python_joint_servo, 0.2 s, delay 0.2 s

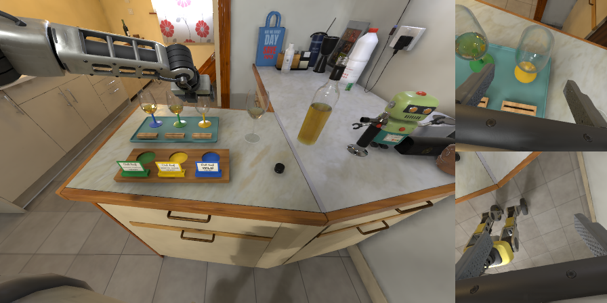R joints 4 136 24 92 -40 109 -161, 311 -347 402, 0 0 -100, 0 -100 0, 110. L joints 114 39 -119 93 -117 58 77, 624 230 164, 70 14 -71, 19 -98 0, 93. Torso joints 479. Base. Head 12 44. Camera 121 16 406, 71 15 -69, 20 -98 0
right.servo_j([0.067, 2.376, 0.417, 1.599, -0.692, 1.897, -2.807])
right.gripper.move(0.110)
left.servo_j([1.989, 0.683, -2.071, 1.628, -2.043, 1.019, 1.340])
left.gripper.move(0.093)
torso.move(0.479)
base.move(0.000, 0.000, 0.000)
head.move(0.202, 0.763)

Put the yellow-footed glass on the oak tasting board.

right.servo_j([0.065, 2.377, 0.417, 1.598, -0.692, 1.896, -2.807])
left.servo_j([1.960, 0.668, -2.072, 1.585, -2.050, 0.993, 1.329])
